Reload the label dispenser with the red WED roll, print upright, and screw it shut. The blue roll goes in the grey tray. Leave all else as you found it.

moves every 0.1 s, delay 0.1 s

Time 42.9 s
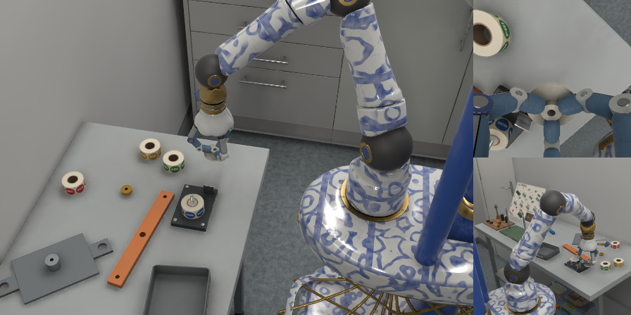C546 R485774517500600499599500489016t500483632i513508631m486508632e553668526

R502534505
R500527500500500500500
R500518499
R501511500
R500507500
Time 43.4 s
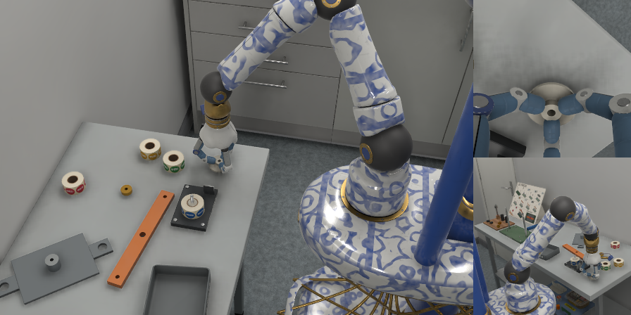C546 R486789519500600499599499487016t500483632i513508631m486508632e547673530

Ri497498498m505498497
hold
R500502500
hold
R500501500i497498499m503498499
Rt500501500i499499500m501499500
R500500500t500499500i501500500m499500500
Rt500498500i501501500m499501500
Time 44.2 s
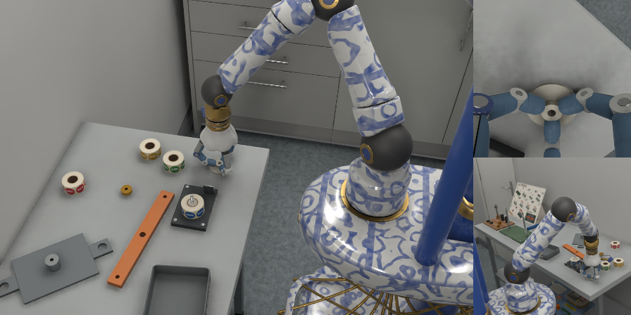C546 R486789519500600500599500487017t500483632i514508631m486508632e546674530

R500499500t500498500i502501500m498501500
R500498500t500497500i502502500m498502500
R500496500t500494500i505503500m494503500
R500489500t500489501i510506501m490506501
R500481500t500487505i514508506m486508506
R501472500t500486509i515509510m485509510
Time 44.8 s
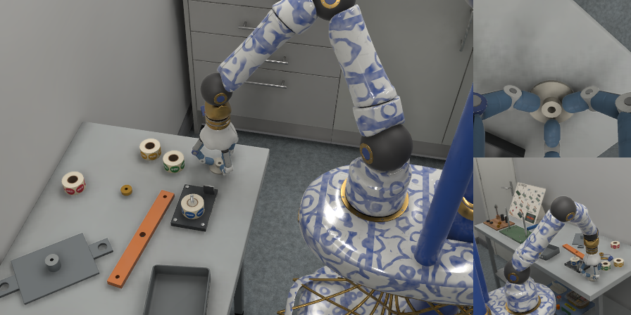C546 R486787519500600500599500487030t500476632i519511632m480511632e548673530

R500466498500501500500t500490508i511506509m489506509
R496465489500505500500
R491469478500510499500t500498502i502501502
R488479468500514499500t500498502
R486489465500517500500t500500501
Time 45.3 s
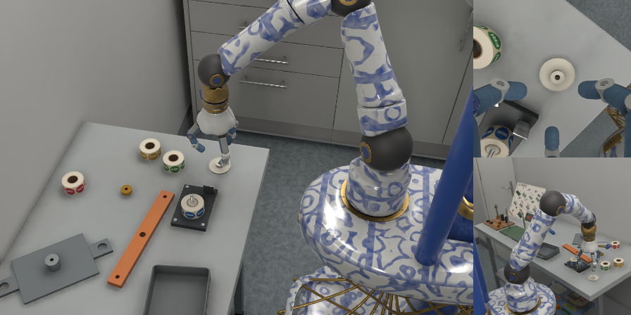C546 R484771515500600500598500480063t500461641i535520642m465520642e553666522

R485496463500518500500
R485498463499518500500t500501499
R486499463499517500500t500499500
R486498464500517500500
R486500465500516500500
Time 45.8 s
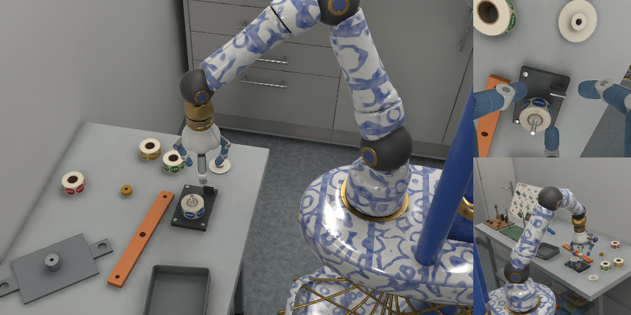C546 R476768496500600500587500450064t500461642i535520642m465520642e545665514

R487502469500515501500
R492505479500511501500
R496507487499506500500
R498505495
R499502498
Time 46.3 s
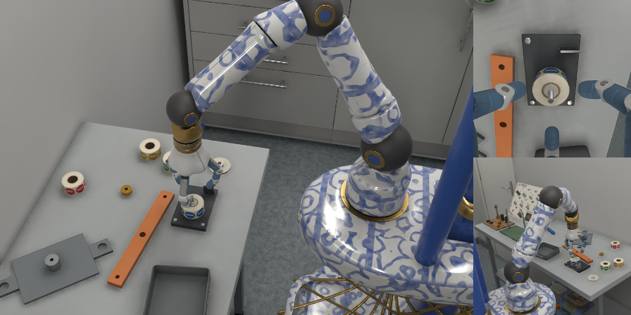C546 R471769482501600500573500432064t500460642i535520642m465520642e537668508

R500500500
hold
hold
hold
R500513500501500501500
R499525500
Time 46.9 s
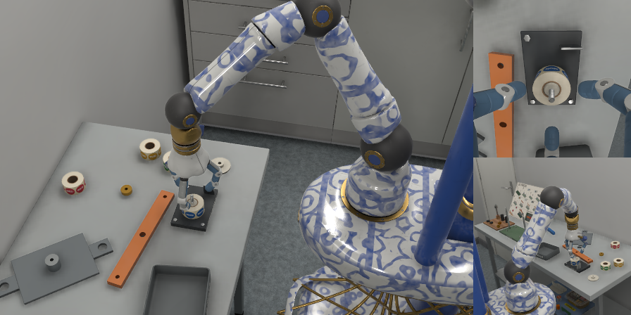C546 R470770482500600500573500431064t500460642i535520642m465520642e536668508

R499527500
R500522500
R501515500
R501510500
R500505500
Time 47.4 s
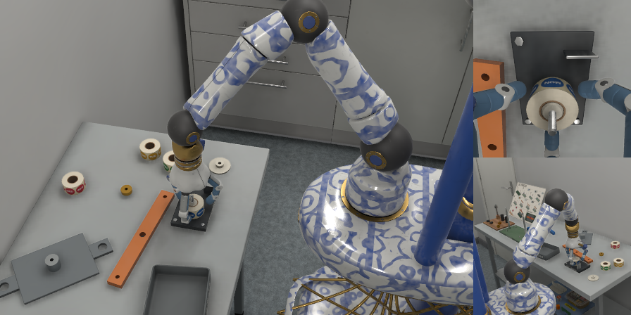C546 R470783482500600501573500432064t500460642i535520642m465520642e530672509

hold
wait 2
Rt500504495i496498494m505498494
Rt500505493
Ri496498494m504498494
Rt500502497i496498495m504498495
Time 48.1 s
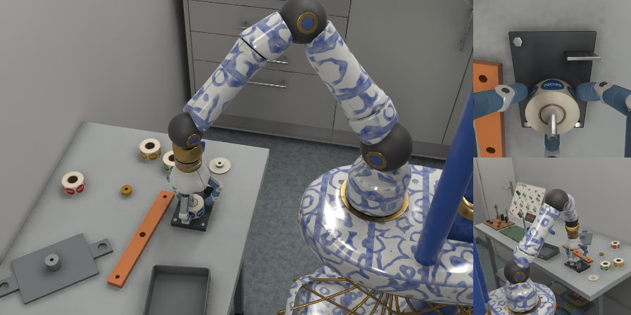C546 R470783482500600501573501432056t500464638i531518638m469518638e530672509

Ri496498496m504497496
Rt500501499i496498497m504497497
Rt500502498i500500501m499500501
Rt500503497
Rt500501501i497498499m503499499
